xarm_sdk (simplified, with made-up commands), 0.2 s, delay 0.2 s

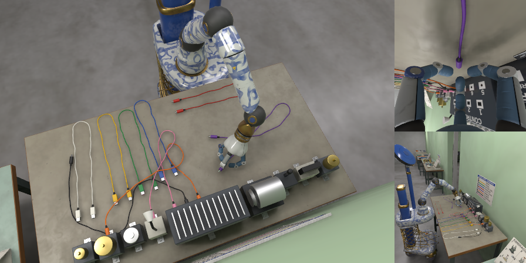R 605 -57 35, 30 -47 -83, 95 11 28, 19, tips 0 -23 133, 20 12 133, -6 4 128. Base. Camera 857 -287 1086, -37 16 -92, 34 94 2
arm.set_servo_cartesian([605.4, -57.2, 35.0, 161.3, 28.6, 87.7])
arm.set_gripper_position(115)
arm.move_thumb(0.0, -22.9, 132.8)
arm.move_index(19.7, 11.7, 132.5)
arm.move_middle(-6.1, 3.5, 128.5)
base.move(0.0, 0.0, 0.0)

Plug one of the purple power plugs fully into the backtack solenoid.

arm.set_servo_cartesian([605.4, -57.1, 35.0, 161.4, 28.6, 87.7])
arm.set_gripper_position(154)
arm.move_thumb(0.0, -22.8, 132.8)
arm.move_index(20.4, 11.7, 133.1)
arm.move_middle(15.3, -9.3, 98.3)
base.move(0.0, 0.1, 0.0)
